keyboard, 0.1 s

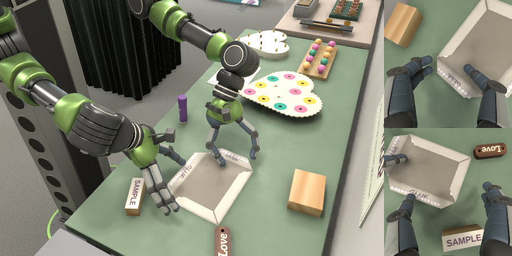R -55 557 470, 53 83 -15, -13 -9 -99, 126, tips 0 -74 145, 12 73 147, -12 74 146. L 94 571 560, 26 80 -54, -96 29 -5, 60, tips 0 39 146, 12 -37 146, -12 -37 147. Base. Camera 601, -2 65 76, 100 3 0

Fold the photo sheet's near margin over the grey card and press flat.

R> a2 f7 s1 L> z6
